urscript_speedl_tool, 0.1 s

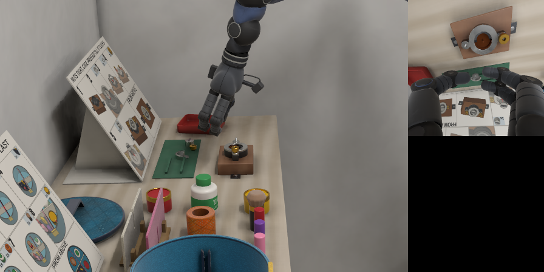R -3 569 1552, -30 95 11, -35 0 -94, 21, tips 0 -22 159, 15 21 160, -15 21 160. Base. Camera 1459, -2 36 93, 100 5 0

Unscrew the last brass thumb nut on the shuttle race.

speedl(in_tool([0.103, 0.039, -0.039, 0.04, 0.19, 1.57]), a=5)
rq_move(219)
set_thumb([0.000, 0.000, 0.000])
set_index([0.000, 0.000, 0.000])
set_middle([0.000, 0.000, 0.000])
set_base([0.000, 0.000, 0.00])
